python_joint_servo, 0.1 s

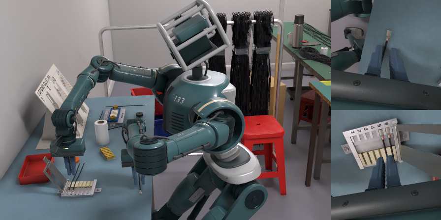R joints 112 4 -120 72 -60 73 -15, 511 -4 855, 0 -2 -100, 95 -30 0, 5. L joints 98 33 -102 133 90 -80 -2, 289 86 816, 0 0 -100, 98 -20 0, 15. Torso joints 265. Base. Camera 542 1271 1598, -27 -88 -39, -95 31 -4
right.servo_j([1.948, 0.069, -2.094, 1.258, -1.041, 1.277, -0.267])
right.gripper.move(0.005)
left.servo_j([1.717, 0.574, -1.775, 2.324, 1.579, -1.396, -0.036])
left.gripper.move(0.015)
torso.move(0.265)
base.move(0.000, 0.000, 0.000)

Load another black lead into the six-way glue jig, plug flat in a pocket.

right.servo_j([1.975, 0.095, -2.075, 1.279, -1.030, 1.289, -0.270])
right.gripper.move(0.007)
